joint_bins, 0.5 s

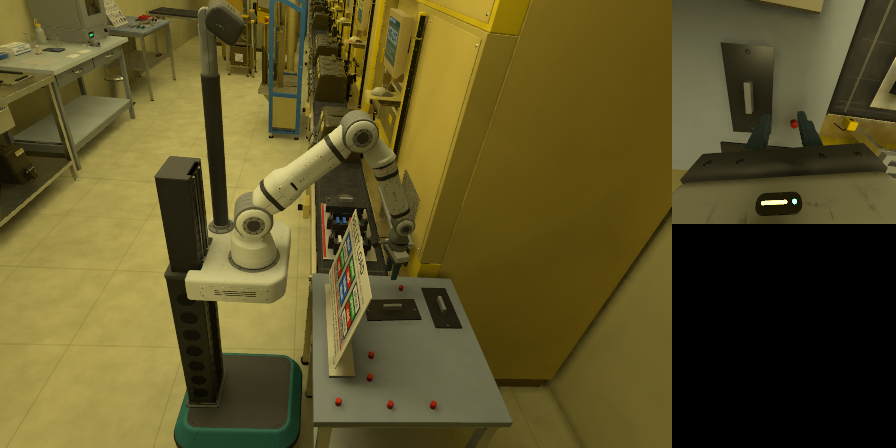R joints -8 41 113 1 25 -8, 548 74 120, 1 1 -100, -25 97 1, 38. Torso joints 611. Base. Camera 209 -997 1048, 9 82 -56, 99 -3 10

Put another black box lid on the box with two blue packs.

156 146 116 128 126 130 89 128 128 128 128
